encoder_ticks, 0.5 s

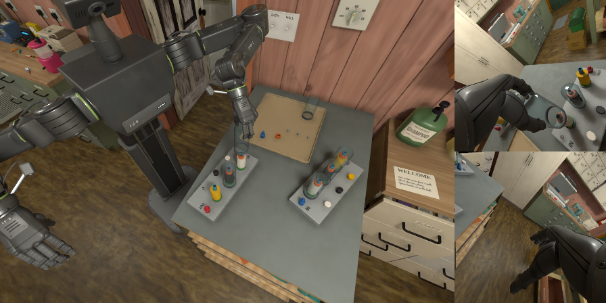R joints 109 113 -81 140 -92 80 -152, 324 -384 1173, 0 0 -100, 100 0 0, 81, tips 13 -10 103, 18 89 104, 3 90 105, -11 90 102, -24 88 86. L joints 112 66 -103 140 70 -67 60, 416 161 1130, 0 0 -100, -94 35 0, 49, tips 13 -5 105, 20 -66 105, 5 -68 105, -9 -35 47, -18 -35 43. Torso joints 800. Base. Camera 697 -198 1651, -41 41 -81, 75 67 -4
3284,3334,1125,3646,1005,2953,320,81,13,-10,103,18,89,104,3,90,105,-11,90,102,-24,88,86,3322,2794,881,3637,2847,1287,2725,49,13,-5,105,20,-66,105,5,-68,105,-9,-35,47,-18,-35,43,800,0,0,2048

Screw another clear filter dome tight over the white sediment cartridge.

3285,3334,1125,3645,1005,2952,319,81,13,-10,103,18,89,104,3,90,105,-11,90,102,-24,88,86,3311,2788,875,3638,2827,1294,2740,34,13,-28,103,19,-56,104,5,-57,102,-9,-35,47,-18,-35,43,800,0,0,2048
